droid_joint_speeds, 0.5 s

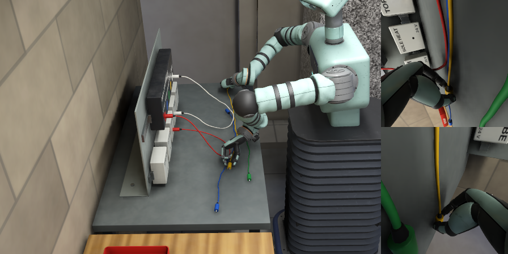R joints 30 69 -55 117 34 -110 81, 436 -432 11, 0 -79 -61, 100 0 0, 5, tips 13 27 105, 13 52 106, 6 37 62. L joints 91 29 -118 111 91 -134 144, 429 190 11, 5 79 -61, -100 6 0, 5, tips 13 -28 104, 13 -54 106, 5 -37 63. Torso joints 246. Base. Camera 419 1623 1117, 9 -83 -54, -100 -6 -7

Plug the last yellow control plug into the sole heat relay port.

[0.00, 0.00, 0.01, 0.01, 0.01, -0.02, 0.01, 1.00, 0.006, 0.060, -0.029, 0.010, -0.054, -0.028, 0.000, 0.000, -0.009, 0.00, 0.01, 0.00, 0.01, 0.00, 0.00, 0.00, 1.00, 0.008, -0.054, -0.026, 0.011, 0.053, -0.028, 0.000, 0.000, -0.006, 0.000, 0.000, 0.000, 0.000]
